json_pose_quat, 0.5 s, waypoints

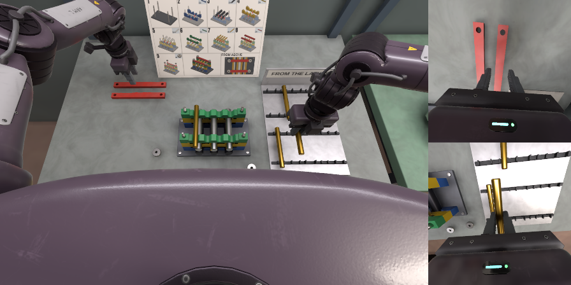R 374 -258 114, 0 0 -100, 1 -100 0, 15. L 638 312 50, 0 0 -100, 100 1 0, 38. Base. Head 0 68. Camera 115 -1 670, 37 0 -93, 0 -100 0
{"right": {"position": [0.374, -0.258, 0.114], "rotation": [0.001, 1.000, 0.004, 0.001], "gripper": 0.015}, "left": {"position": [0.638, 0.312, 0.050], "rotation": [0.001, -0.705, -0.709, 0.001], "gripper": 0.038}, "base": [0.000, 0.000, 0.000], "head": [-0.001, 1.185]}

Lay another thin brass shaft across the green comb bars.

{"right": {"position": [0.391, -0.103, 0.169], "rotation": [0.000, 1.000, 0.004, 0.001], "gripper": 0.000}, "left": {"position": [0.638, 0.313, 0.050], "rotation": [0.000, -0.705, -0.709, 0.001]}}
